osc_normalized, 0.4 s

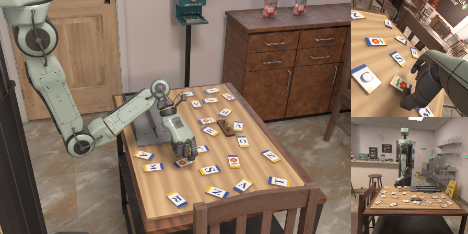R 526 65 58, 1 -1 -100, 54 -84 2, 31, tips 21 22 131, 22 91 132, 8 53 89, -13 48 80. Base. Camera 470 -1107 944, 2 85 -52, 100 -1 1

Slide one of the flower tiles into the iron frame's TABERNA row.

[-0.005, 0.002, -0.182, 0.000, 0.000, 0.000, 0.46, 0.000, 0.000, 0.000, 0.000, 0.000, 0.000, 0.000, 0.000, 0.000, 0.000, 0.000, 0.000, 0.000, 0.000, 0.000]
